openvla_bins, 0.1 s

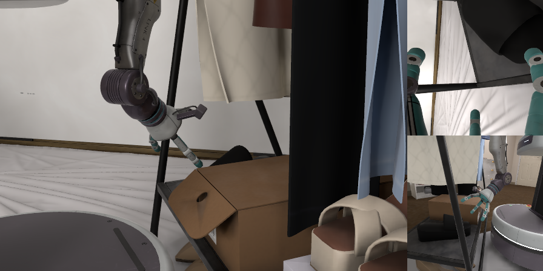R -43 14 944, 42 43 80, -44 86 -24, 119, tips 0 -69 123, 59 34 123, -59 34 123. Camera 407, -4 -96 -26

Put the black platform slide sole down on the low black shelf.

127 128 127 128 127 128 254 128 128 128 128 128 128 128 128 128
